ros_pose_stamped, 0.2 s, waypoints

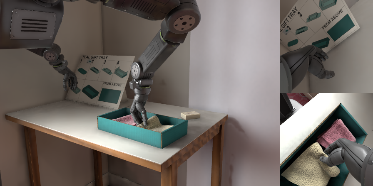R 431 -183 778, -7 -55 -83, 11 82 -56, 7, tips 19 31 104, 18 53 106, 3 49 105, -10 47 102, -23 50 92. L 526 317 853, -9 0 -100, -100 -4 9, 43, tips 12 -12 105, 18 -67 105, 3 -68 105, -11 -68 102, -24 -69 92. Base. Camera -332 -656 1082, 82 53 -20, 54 -84 -1
right_pose: {position: {x: 0.4311, y: -0.1829, z: 0.7776}, orientation: {x: -0.062, y: -0.955, z: 0.290, w: 0.020}}
right_gripper: {position: 0.0070}
right_thumb: {thumb_x: 0.0186, thumb_y: 0.0313, thumb_z: 0.1040}
right_index: {index_x: 0.0176, index_y: 0.0526, index_z: 0.1061}
right_middle: {middle_x: 0.0027, middle_y: 0.0492, middle_z: 0.1050}
right_ring: {ring_x: -0.0104, ring_y: 0.0472, ring_z: 0.1020}
right_little: {little_x: -0.0233, little_y: 0.0499, little_z: 0.0917}
left_pose: {position: {x: 0.5260, y: 0.3172, z: 0.8528}, orientation: {x: 0.720, y: -0.693, z: -0.029, w: 0.031}}
left_gripper: {position: 0.0431}
left_thumb: {thumb_x: 0.0122, thumb_y: -0.0117, thumb_z: 0.1047}
left_index: {index_x: 0.0176, index_y: -0.0673, index_z: 0.1054}
left_middle: {middle_x: 0.0032, middle_y: -0.0675, middle_z: 0.1054}
left_ring: {ring_x: -0.0105, ring_y: -0.0679, ring_z: 0.1020}
left_little: {little_x: -0.0236, little_y: -0.0693, little_z: 0.0919}
base: {forward: 0.0000, left: 0.0000, turn_left: 0.000}

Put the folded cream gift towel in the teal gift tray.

right_pose: {position: {x: 0.4307, y: -0.1867, z: 0.7800}, orientation: {x: -0.062, y: -0.955, z: 0.291, w: 0.020}}
right_gripper: {position: 0.0190}
right_thumb: {thumb_x: 0.0095, thumb_y: 0.0226, thumb_z: 0.1045}
right_index: {index_x: 0.0176, index_y: 0.0529, index_z: 0.1052}
right_middle: {middle_x: 0.0038, middle_y: 0.0552, middle_z: 0.1054}
right_ring: {ring_x: -0.0104, ring_y: 0.0534, ring_z: 0.1020}
right_little: {little_x: -0.0230, little_y: 0.0545, little_z: 0.0917}
left_pose: {position: {x: 0.5261, y: 0.3171, z: 0.8528}, orientation: {x: 0.720, y: -0.693, z: -0.029, w: 0.032}}
left_gripper: {position: 0.0434}
left_thumb: {thumb_x: 0.0123, thumb_y: -0.0120, thumb_z: 0.1047}
left_index: {index_x: 0.0176, index_y: -0.0669, index_z: 0.1053}
left_middle: {middle_x: 0.0032, middle_y: -0.0672, middle_z: 0.1054}
left_ring: {ring_x: -0.0104, ring_y: -0.0677, ring_z: 0.1020}
left_little: {little_x: -0.0235, little_y: -0.0693, little_z: 0.0919}
base: {forward: 0.0000, left: 0.0001, turn_left: 0.000}
